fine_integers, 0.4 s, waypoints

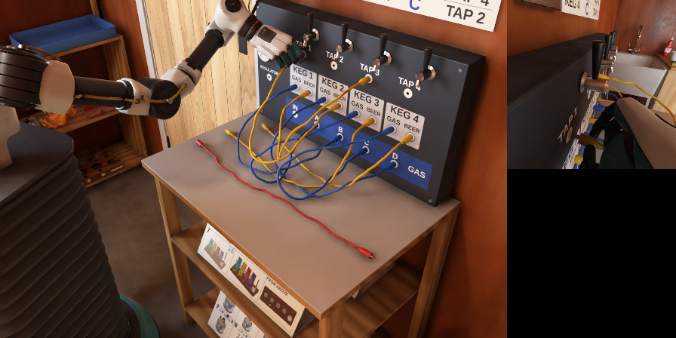R 615 -526 249, 42 -38 -82, -46 -87 17, 2, tips 18 34 106, 18 57 108, 7 46 63, -10 44 56, -22 42 51. Base. Camera -508 -947 754, 73 37 -58, 42 -90 -4
61511,-52615,24912,26824,-5872,7346,244,1794,3364,10642,1836,5660,10846,668,4556,6275,-983,4374,5569,-2204,4237,5086,0,0,0

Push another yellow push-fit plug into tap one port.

61942,-52849,24858,26910,-6080,7094,40,1791,4266,10237,2039,4567,10247,669,4558,6297,-1077,4365,5467,-2173,4235,5118,2,6,-2
